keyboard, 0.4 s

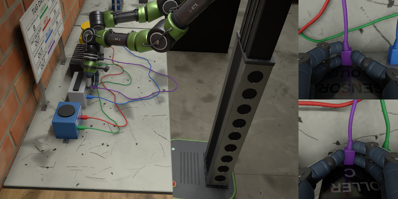R -229 876 1319, 1 99 -10, 14 -10 -98, 9, tips 0 -12 144, 12 14 146, -12 13 147. L -234 877 1070, -1 100 5, -17 5 -98, 9, tips 0 12 143, 12 -15 146, -12 -14 146. Base. Camera 925, 3 66 75, 100 -4 0

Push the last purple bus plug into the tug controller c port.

R> d4 r6 z9 thumb 0 -12 2 index 0 11 2 middle 0 11 2 L> d4 r7 z9 thumb 0 11 2 index 0 -10 1 middle 0 -10 1
